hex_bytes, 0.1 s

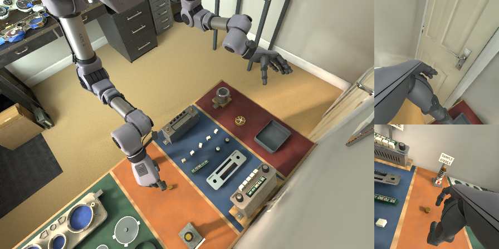R -156 712 177, 17 98 6, 32 0 -95, 24, tips 15 19 108, 23 73 110, 5 43 74, -11 40 66, -27 37 59. L 316 587 541, 38 58 -72, -89 1 -46, 96, tips 15 12 123, 26 -105 124, 5 -106 125, -16 -106 122, -40 -102 103. Base. Camera 778, -7 87 49, 100 8 0

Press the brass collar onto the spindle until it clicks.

7E287B87D800800800C05800800800800800800800800800800800800800800800800800800800800800000800800800800800800800800800800800800800800800800800800
